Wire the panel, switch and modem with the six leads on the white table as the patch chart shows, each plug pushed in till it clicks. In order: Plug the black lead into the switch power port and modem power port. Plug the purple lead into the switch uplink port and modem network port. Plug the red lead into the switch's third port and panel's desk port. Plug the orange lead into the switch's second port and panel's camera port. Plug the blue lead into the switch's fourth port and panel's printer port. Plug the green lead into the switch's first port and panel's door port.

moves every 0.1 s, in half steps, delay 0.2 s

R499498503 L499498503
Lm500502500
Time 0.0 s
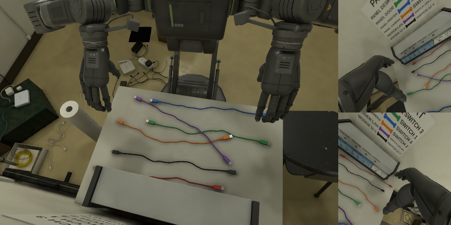C563 R447627333500600500483500401096t515488623i521606624m504606625r487607622l472604602e390610397 L549623319500600500517500599096t515512623i521394624m504394625r487393622l472396602e620610367

Li498500500m500519499r500511501l500502501
Li496500500m500544485r500542494l502524507
Li495500500m501555462r502563467l506554496
Lm502540457r503550448l507560468
Li498500500m502517470l505537455
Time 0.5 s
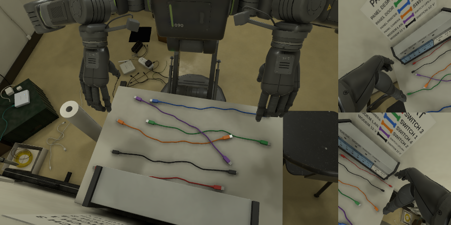C563 R447627333500600500483500401096t515488623i521606624m504606625r487607622l472604602e390610397 L549623319500600500517500599080t515512623i517394624m504440608r488439613l474424609e620610367

Ll501511465
Lm500501494l500500486
Lm500500495r500499495l500499494
Rm500498500
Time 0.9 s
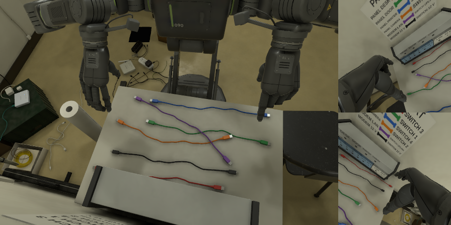C563 R447627333500600500483500401096t515488623i521606624m504606625r487607622l472604602e390610397 L549623319500600500517500599071t515512623i515395624m506457578r490461570l478462563e620610367

Ri498500500m500481499r500489501l500498501 Lr500500498
Ri496500500m500456485r500458494l502476507 Lr500500499
Ri495500500m502445462r502437467l506446496
Rm502460457r503450448l507440468
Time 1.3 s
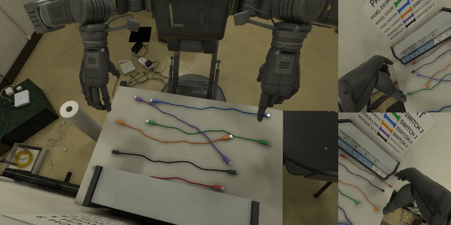C563 R447627333500600500483500401091t515488623i519605624m504583622r487589622l472597606e390610397 L549623319500600500517500599072t515512623i515394624m506457574r490460567l479461560e620610367

Ri498500500m502483470l505463455
Rl501489465
Rm500499494l500500486
Rm500500495r500501495l500501494
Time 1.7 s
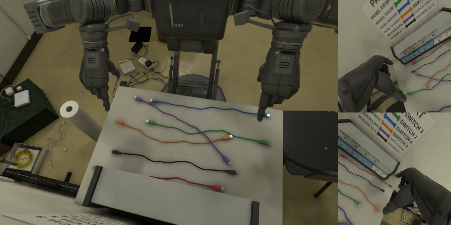C563 R447627333500600500483500401072t515488623i515605624m506543579r490539571l479538566e390610397 L549623319500600500517500599072t515512623i515394624m506457574r490460566l479461560e620610367

R501498502
R504500503501500497500r500500498
R511502503501502493500r500500499
R516504505501504486500e499498503
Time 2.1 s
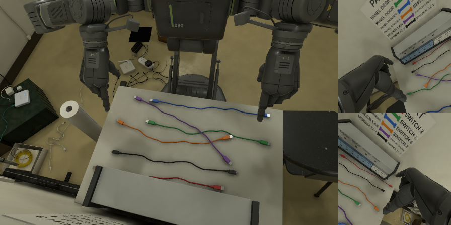C563 R448627333501600501483501401072t515488623i515606624m506543574r490540567l479539560e390610396 L549623319500600500517500599072t515512623i515394624m506457574r490460566l479461560e620610367

R523506506503506480500e499498503
R528508506507508476500e496500505
R535512506509510470500e499498503
R542510507511512465500e499498503
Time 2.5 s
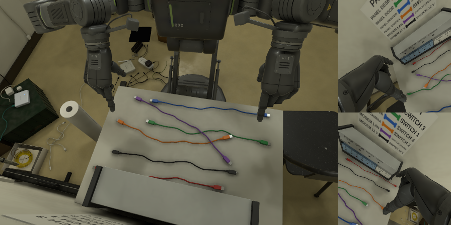C563 R453629333513599503479506402072t515488623i515606624m506543574r490540566l479539560e390610397 L549623319500600500517500599072t515512623i515394624m506457574r490460566l479461560e620610367

R546510510514516458500e496502505
R551506511518518452500e494504506
R555504514522522448500e497502504
R558500515527528445500e497502504
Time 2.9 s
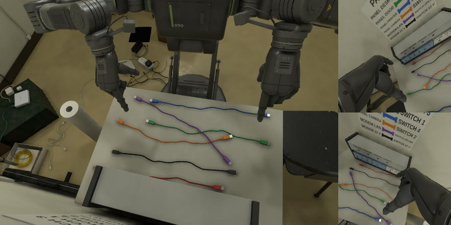C563 R463631335541591510473522406072t515488623i515606624m506543574r490540566l479539560e389610398 L549622319500600500517500599072t515512623i515394624m506457574r490460566l479461560e620609367

R558494512532532440500e497502504
R559486509538536435500e495500507
R556480507544540434500e495500507
R551474502553546429500e497500506
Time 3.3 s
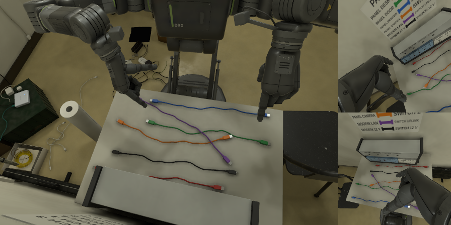C563 R477629337577563514470554422072t515488623i515606624m506543574r490540566l479539560e389610398 L549623319500600500517500599072t515512623i515394624m506457574r490460566l479461560e620609367

R545466494559548428500e495502507
R538460486564552425500e495502507
R530458480572554423500e495502507
R521460471579556422500e493504508
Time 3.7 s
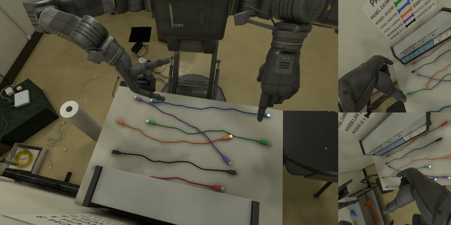C563 R487621335599513499487591461072t515488623i515606624m506543574r490540566l479539560e388610400 L549623319500600500517500599072t515512623i515394624m506457574r490460566l479461560e620610367

R510464459584558419500e496506505
R500472450589560416500e497502504
R492484443589558416500e498504501
R487498446583556422500e500500500
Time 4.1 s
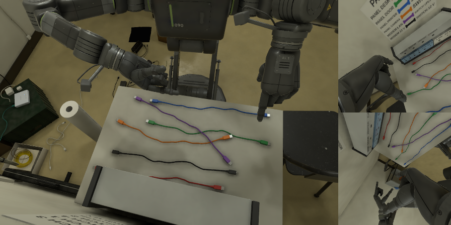C563 R490613325584473453538592514072t515488623i515606624m506543574r490540566l479539560e387611401 L549623319500600500517500599072t515512623i515394624m506457574r490460566l479461560e620610367

R485516451573552429500
R483528459564550437500
R482540466555550441500
R478550476548550450500
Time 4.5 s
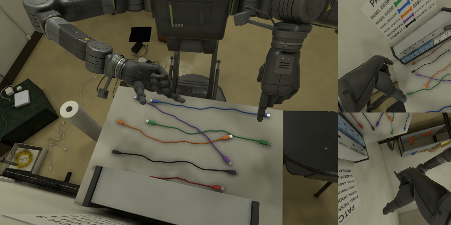C563 R485616313543477413584546529072t515488623i515606624m506543574r490540566l479539560e388611400 L549623319500600500517500599072t515512623i515394624m506457574r490460566l479461560e620610367

R475558484544548454500
R470560491539548459500e508498489
R464564496537550462500e511492487
R458562502535552463500e510492488
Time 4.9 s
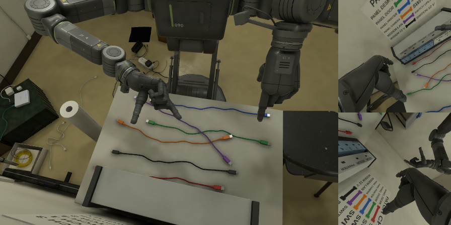C563 R479628308506500400599509506072t515488623i515606624m506543574r490540566l479539560e389612398 L549623319500600500517500599072t515512623i515394624m506457574r490460566l479461560e620610367

R452564508535554463500e514498484
R446562509534558466500e512492484
R439558512533560469500e516492483
R436556516531562470500e519490481
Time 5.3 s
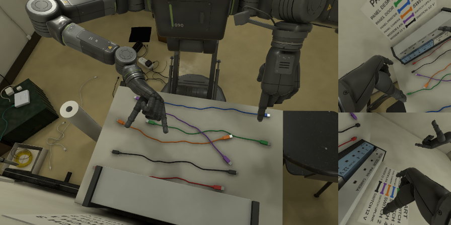C563 R468643308472527408594486468072t515488623i515606624m506543574r490540566l479539560e391610395 L549623319500600500517500599072t515512623i515394624m506457574r490460566l479461560e620610367

R436546520528564472500e519486481
R435546528527566474500e526486477
R440534532524566478500e525480480
R445528536524564481500e525484480
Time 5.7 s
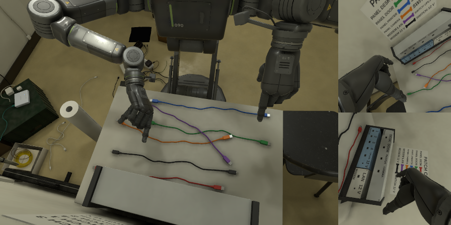C563 R454655313445553436566480428072t515488623i515606624m506543574r490540566l479539560e395608391 L549623319500600500517500599072t515512623i515394624m506457574r490460566l479461560e620610367

R449522541521562484500e522486482
R457512543517558489500e526482481
R465510546514552492500e526480484
R472504545513546495500e520486487
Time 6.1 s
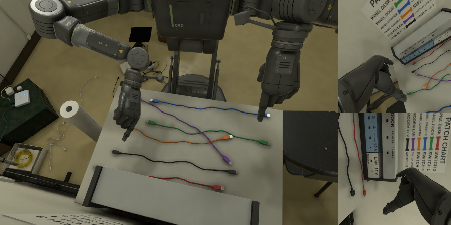C563 R443661323432568472527487405072t515488623i515606624m506543574r490540566l479539560e399605388 L549623319500600500517500599072t515512623i515394624m506457574r490460566l479461560e620609367

R477498542512542498500e517486489
R482496539511536499500e520492487
R488496536507530501500e515492490
R489494531505526502500e516490492
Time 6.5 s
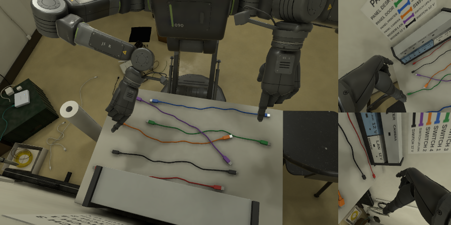C563 R438662332429571499497496400072t515488623i515606624m506543574r490540566l479539560e403603386 L549623319500600500517500599072t515512623i515394624m506457574r490460566l479461560e620610367

R491494525505520502500
R492494520505516502500
R496494514504510503500
R498496508
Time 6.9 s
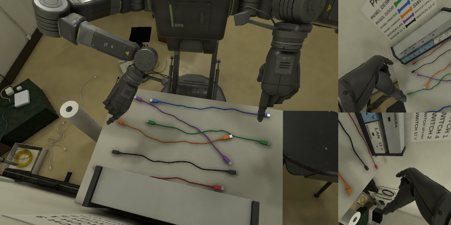C563 R436661338430570512482499402072t515488623i515606624m506543574r490540566l479539560e405601385 L549623319500600500517500599072t515512623i515394624m506457574r490460566l479461560e620610367

R498498505500502500500
hold
hold
hold
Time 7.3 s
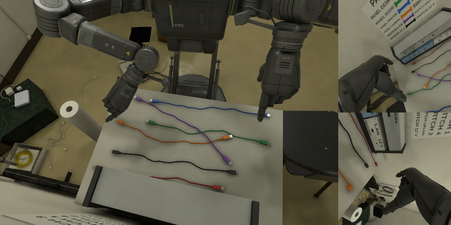C563 R436661339430569515480500402072t515488623i515606624m506543574r490540566l479539560e405601384 L549623319500600500517500599072t515512623i515394624m506457574r490460566l479461560e620610367

hold
hold
R499498503
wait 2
R496510493t500504501i500497501e506490499 L494522492498500492500t500496501i500503501
R491524480t500509502i500491502e517488493 L490548481495500482500t500491502i500509502
R489534467t500511501i500489501 L484576470495502473500t500489501i500511501
R490540460t500513500i500488500 L481590465494502467500t500487500i500512500
R489550454t500510500i500489500 L477602460492502464500t500490500i500511500
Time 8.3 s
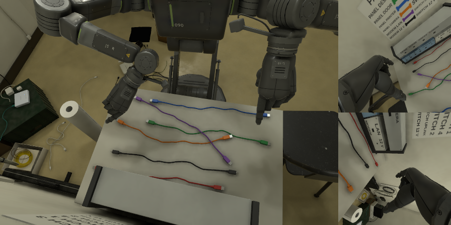C563 R435664336429569515479500402062t515494625i515599626m506543574r490540566l479539560e408600383 L548629316508600498517500599062t515506625i515401626m506457574r490460566l479461560e617611364

R486556448t500511500i500489500 L476610459491502462500t500489500i500511500e450520457
R485558447t500506500i500494500 L476612459491502462500t500494500i500506500e443524458
R485556447t500504500i500497500 L477612458491502462500t500496500i500504500e436526457
R486556453t500504500i500495500 L476612456491502462500t500496500i500505500
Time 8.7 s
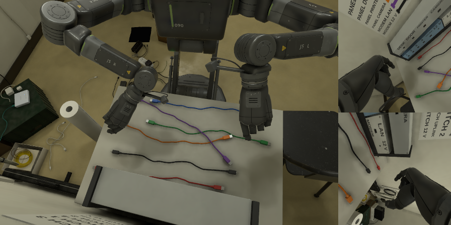C563 R433675326430569515479500402041t515508625i515584625m506543574r490540566l479539560e410608378 L545651307533594494519500598040t515492625i515416625m506457574r490460566l479461560e607616356

R488552456t501516498i501483498m500500497r500500498l500500498 L477612458491502462500t501484498i501517498m500500497r500500498l500500498
R491552466t500501500i500498500m501500500r500501500l501500500 L479610461492502464500t500499500i500502500m500499500r499500500l501500500
R491546471500500500500i499506500m500500501 L482602462492500468500i499494500m500500501r500500501
R494544480r500500501l500500501 L485592467493500474500r500500501l500500501e434542478
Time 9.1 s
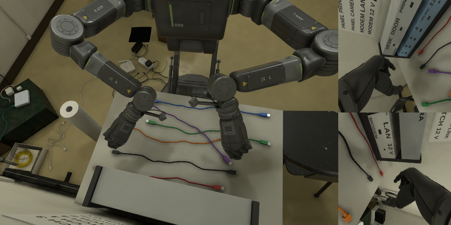C563 R430687316430569515479500402025t516518624i516573625m506543573r490540565l478539559e413616374 L541674298557581489520500598024t516482624i516428625m506457573r490460565l479461559e592624347

R498540488 L489580474495502482500
R498534492 L494566480495502491500
R500528496 L498556488
R500522496 L498542492
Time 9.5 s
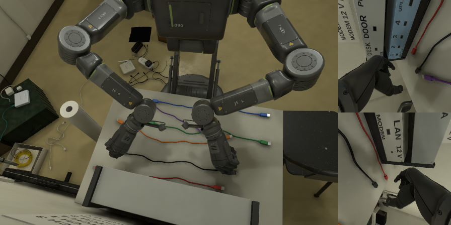C563 R429696311430569516479501402036t515512625i515582625m506543574r490540566l479539560e415622372 L539692291570570485520500598036t515488625i515418625m506457574r490460566l479461560e581632344

R499518498 L499530494
L499514498
L500504500500500500500
R501498502
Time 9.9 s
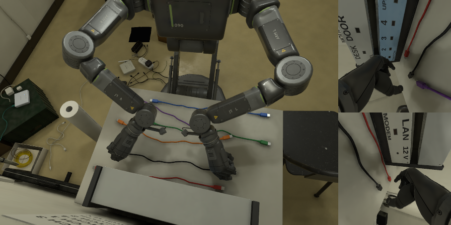C563 R429701310430569515479500402036t515512625i515582625m506543574r490540566l479539560e416625371 L538701289570569485521500598036t515488625i515418625m506457574r490460566l478461560e579637344

hold
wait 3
L500494504
hold
hold
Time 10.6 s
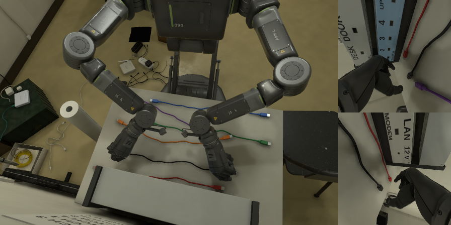C563 R429701310430569515479500402036t515512625i515582625m506543574r490540566l479539560e416625371 L538701289570569485521500598036t515488625i515418625m506457574r490460566l478461560e579637344

hold
R496506502t500504500i500497500 L503508501t499496500i500503500
R495516503t500509500i500491500 L506518499500498500500t499491500i500509500
R493522504t499512500i500488500 L506524499t500488500i500512500
R493522504t500504500i500495500 L506522499t500489500i500512500e496508500
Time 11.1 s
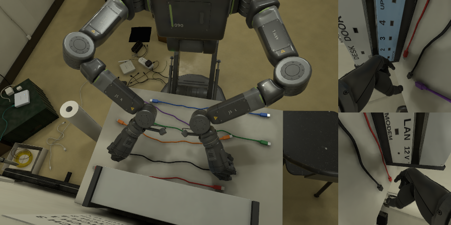C563 R428702310430569515479500402033t515514625i515580625m506543574r490540566l479539560e416626371 L539702289570569485520500598033t515486625i515420625m506457574r490460566l478461560e579638344

R494522506t501512497i502488498m500500499r500500499l500500499 L507524501t501496499i501504500
R496524505t500501500i500498500m500501500r499500500l501500500 L509524500500498500500t502481495i503519495m500500498r500500498l500500498
R496528505t500503500i500497500m500500501e496528502 L509528500t500497500i500503500m500499500r500500499l501500500
R495528503t501514496i501486496m500500499r500500499l500500499e493536504 L506530499t499501501m500500501r500500501
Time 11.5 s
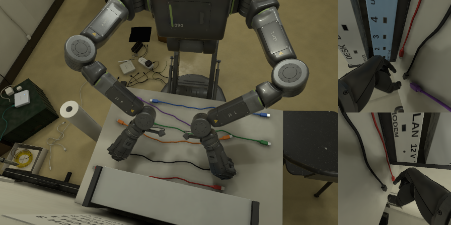C563 R427707311430569515479500402015t516526623i516568624m506543574r490540566l478539559e416629371 L540707288571569486520500598015t515475624i516432625m506457574r490460566l478461560e579640344

R495524503t499500500i499500500m500500501r501500500l499500500e493532504 L504526500t500488496i501511496m500500499r500500499l500500499
R496516502t501509498i501492498m500500499r500500499l500500499e498518501 L503516501t500501500i500499500m500501500r500500501l500500501
R499508503t499493502i499508502m500500501r500500501l501500501 L501506502t500504501i499495501
Ri499505502 Lt501507502i499493502m500500501r500500501l500500501
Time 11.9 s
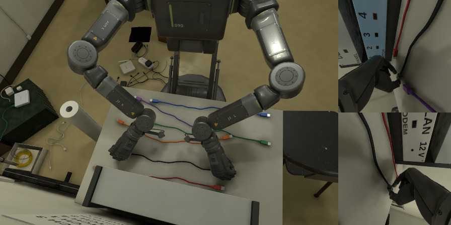C563 R426713311430569515479500402007t515531623i516563624m506544574r490540566l478539559e415635371 L541713288571569486519500598002t515466623i516441623m506456573r490460565l479461559e578643344

Ri499506502 Lt500504501
Lt500501500
Li500501500
hold
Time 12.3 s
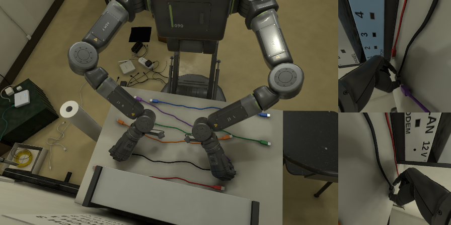C563 R426714311430569515479500402014t515527624i515568626m506544575r490540566l479539560e415635371 L541714288571569486519500598011t515472624i515434625m506457574r490460566l478461560e578644344

hold
R503496501
hold
hold
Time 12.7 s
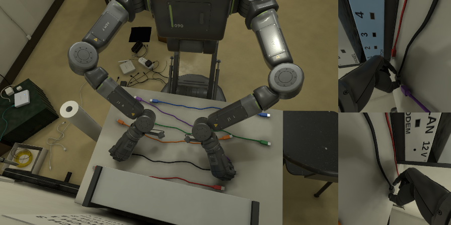C563 R426714311430569515479500402014t515526624i515568626m506544575r490540566l479539560e415635371 L541714288571569486519500598010t515472624i515435625m506457574r490460566l478461560e578644344

hold
R499498503t500505500i500494500 L502498504t500496500i500504500
R499500503t500510500 L501498506
Rt500505500i500494500 Li500505500
Rt500504500i500494500 Lt500497500i501505500
Rt501500500i500497499 Lt500497500
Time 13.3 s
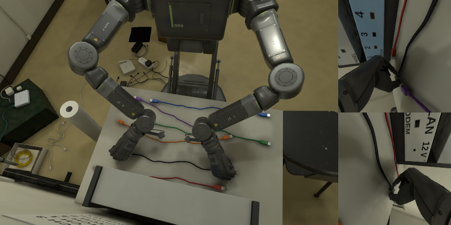C563 R426714311430569515479500402006t515533624i515563626m506543575r490540566l479539560e415635371 L541714288571569486519500598006t515468624i515438625m506457574r490460566l478461560e578644344

Rt501506498i501493497m500500498r500500498l500500499 Lt500501500i500501500
Rt501512496i502489496m500500497r500500497l500500497 Lt500495499i500506498m500500499r500500499l500500499
Rt501514496i502487496m500500497r500500497 Lt501490497i502511496m500500497r500500497l501500497
Rt501513496i502488496m500500497r500500497l501500497 Lt501486496i502514495
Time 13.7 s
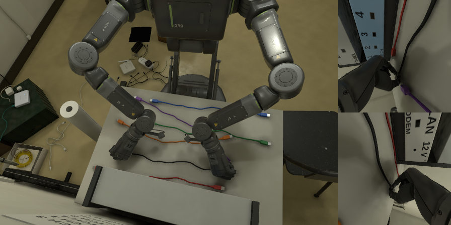C563 R426714311430569515479500402003t515533624i516559625m506544574r490540566l479539559e415635371 L541714288571569486519500598004t515468624i516440626m506457574r490460566l478461560e578644344

Rm500500497r500500497 Lm500500497r500500497l501499497
Rm500500497r500500497l501501498 Lt501486495m500500497r500500497l501499497
R501486506499498498500m500500497r500500497l500500498 L501484502499500503500m500500497r500500497
R502464512499496494500 L502462504501504506500m500500497r500500497l500500498
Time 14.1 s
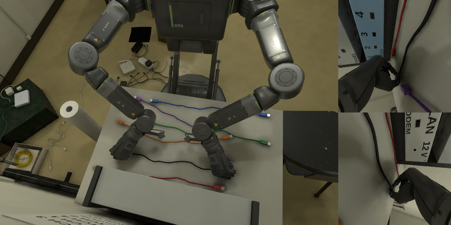C563 R426714311430569515479500402002t515534624i516559625m506544570r490540562l479539556e415635371 L541714288571569486519500598002t515467624i516442625m507456571r490460563l479460556e578644344

R504438520499492489500m500500497r500501497l500500498 L498436505503510510500t502487496m500500497r500500497l500500498e536458504
R509422525499484485500 L492420511506518515500e549446508
R510422524500474479500m500500497l500501498 L480420518510528519500m500500497r500499498l500499498e558448512
R514434522502466474500m500500497r499501498 L472434524514536522500e561460517
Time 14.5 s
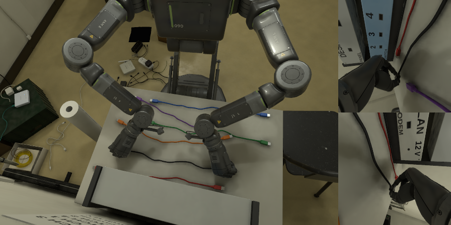C563 R427706314433573512484501401002t515534624i516559625m506544567r490540558l479539553e408627376 L541705289566573484524500597002t515466624i516442625m507456567r490460559l479460553e585636345

R515444519505460470500 L465442528516542526500m500500497r499499498e561468522
R518446517504458469500 L463446529514544526500e561472524
R518450517503458471500t502513496m500501499r500502499l500501499 L463452529513544525500m500499498r500499499l500499499e553478524
R517452516503456471500 L462454527515546524500
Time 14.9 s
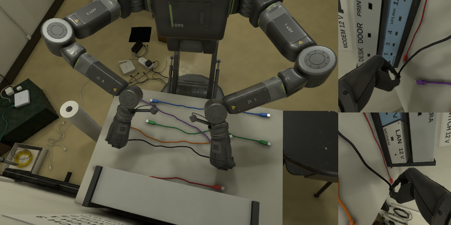C563 R430693317446584498509503400002t515534624i516559625m507544563r490541557l478540552e394619389 L534692293548584476548497587002t515466624i516442625m507456564r490459557l479459552e598629349

R518462508500454479500 L455464522510548519500
R520478499494454489500 L445480516499548512500r499498499
R521496489491452500500 L435498510490548503500
R519512481487452509500e496508505 L432512504483548498500
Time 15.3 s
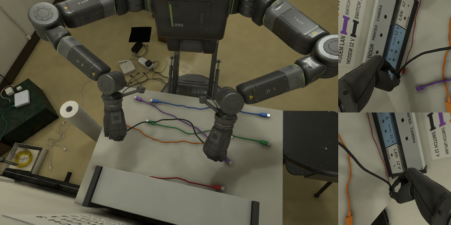C563 R435685319464592484540500408003t515534624i516559625m507545563r490543556l478541551e386618400 L524685298526592470575500567003t515466624i516442625m507455563r490458556l478458551e604627352

R518520479484454513500e499508498 L430520501479550495500
R521522480482454514500e502510492 L430522501479548495500e466510484
R523520479482454514500 L430520501479548495500e462506484
R520520478483454516500 L430518501478548493500e460506485
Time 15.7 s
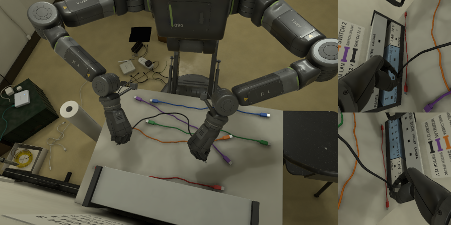C563 R439688314467587464568496427003t515534624i516559625m507545563r490543556l478541551e385619400 L510688297515587453593504537003t515466624i516442625m507455563r490457556l478458551e598630349

R518520479483454516500 L434520499478546493500e458508484
R516518480484458513500 L437520497479544495500e458502486
R515520476485462510500 L442520493480540497500e454500486
R513520468487466509500 L444518484483534498500
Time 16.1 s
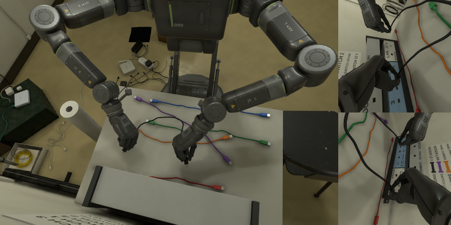C563 R443692309473579444588497453003t515534624i516559625m507545563r490543556l478541551e387620398 L495692296501578438600502504003t515466624i516442625m507455563r490457556l478458551e589630346

R508522464490474507500 L452522478488526499500
R503520460491484505500 L461522469491518500500
R500518462493490504500 L472518469494510501500
R499514469 L481512476496506502500
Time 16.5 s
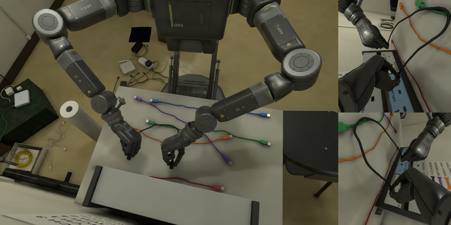C563 R445696301482572433596500474003t515534624i516559625m507545563r490543556l478541551e392620391 L483696292487572431598500481003t515466624i516442625m507455563r490457556l478458551e579630343

R500506482497498499500 L490506485496504502500
R502502495 L497502495
R500498500498500501500 L501500502
hold
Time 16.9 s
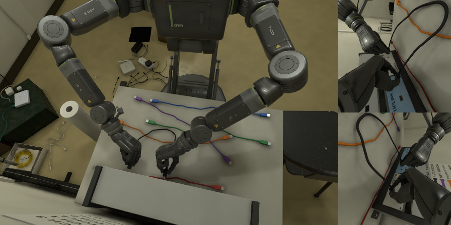C563 R445699295484570430597500477003t515534624i516559625m507545563r490543556l478541551e394622388 L479699287484569430597500477003t515466624i516442625m507455563r490457556l478458551e574630343

hold
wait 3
L504498503
hold
hold
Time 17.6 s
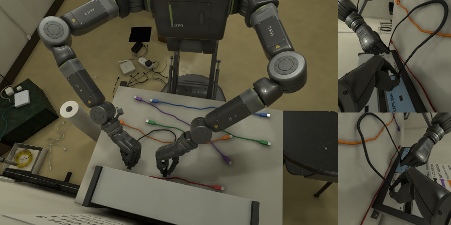C563 R445699295483569430597500477003t515534624i516559625m507545563r490543556l478541551e394622388 L479699287483569430597500477003t515466624i516442625m507455563r490457556l478458551e574630343

hold
R502498492503500496500 L498500492504500503500
R501498481502500492500 L495498482506500506500
R501498481 L497496481504500507500
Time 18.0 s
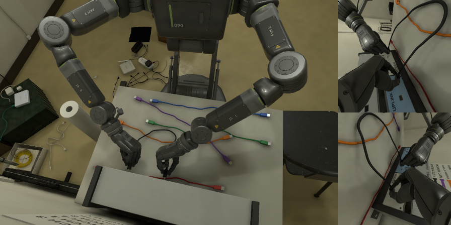C563 R445699295484570431597499477003t515534624i516559625m507545563r490543556l478541551e395622388 L479699287483570431597501477003t515466624i516442625m507455563r490457556l478458551e573629343

R498498488501500497500 L500496487
R499496494 L501498493
R501494493 L499496494
R499498494 L501498493
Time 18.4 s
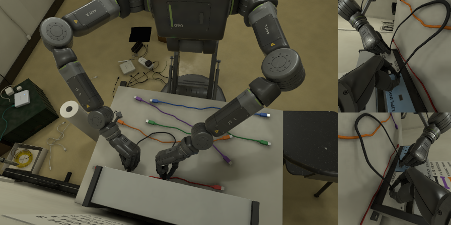C563 R445699291486571431597497477003t515534624i516559625m507545563r490543556l478541551e397620385 L478699283481571432597504477003t515466624i516442625m507455563r490457556l478458551e569625342

R497498490 L500498491
Rt500514495i502489496
hold
hold
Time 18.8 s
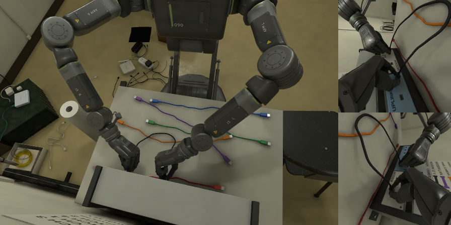C563 R444699290486571431597497477003t517534624i516559625m507545563r490543556l478541551e399620384 L478699282481571432597504477003t516466624i516442625m507455563r490457556l478458551e566623342

R498498492t500516494i502485494 L502498492t501483495i503516494
R497498490i502484494 L502498487t501483494i503517493
R496498488t499516494 L503498485
R493498488 L503500485t500483494
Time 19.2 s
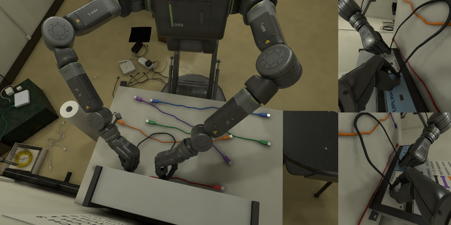C563 R444699290487571431597496477002t517536623i516559625m507545563r490543556l478541551e399620383 L478699282481571432597504477002t517466624i516442625m507455563r490457556l478458551e565622342

R493500488i503483494 L503500485t499483494
hold
R496500488 L502500487499498498500
hold
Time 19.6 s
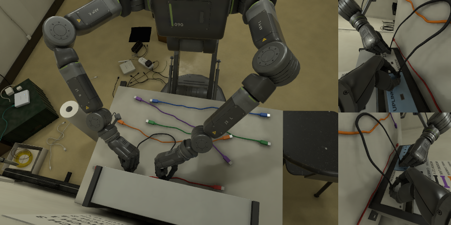C563 R444699290487571431597496478001t517536623i516560625m507545563r490543556l478541551e400619383 L478699281480571432597504477002t517466624i516442625m507455563r490457556l478458551e563621343

hold
R498500501 L507502501
R501500511 L509502509
R501500511 L507502510
